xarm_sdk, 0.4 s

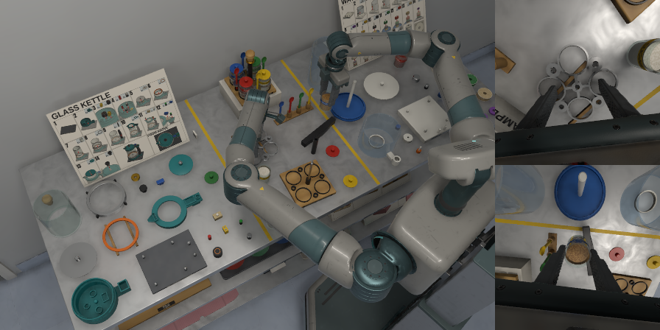R 625 -254 930, 0 1 -100, -96 29 0, 49. L 710 21 808, 0 0 -100, -61 79 0, 84. Base. Camera 12 711 2291, 38 -35 -86, -68 -73 0
right.set_servo_cartesian([625.4, -253.8, 930.0, 179.9, 0.4, -106.7])
right.set_gripper_position(325)
left.set_servo_cartesian([710.3, 21.5, 808.3, 179.9, -0.2, -142.4])
left.set_gripper_position(559)
base.move(0.0, 0.0, 0.0)

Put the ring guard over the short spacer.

right.set_servo_cartesian([625.1, -253.6, 930.8, 179.9, 0.4, -106.6])
right.set_gripper_position(265)
left.set_servo_cartesian([710.5, 20.9, 801.6, 179.8, -0.2, -143.0])
base.move(0.0, -0.2, 0.0)
